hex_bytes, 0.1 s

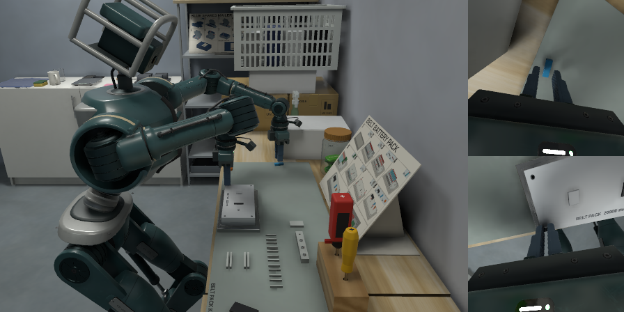R -30 574 1170, 1 100 0, -3 0 -100, 8. L 174 600 1435, 0 100 0, 18 0 -98, 24. Base. Camera 643, 0 38 92, 100 1 0

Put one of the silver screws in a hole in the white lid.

7FF801813800800800F20800800800800800800C75800800800
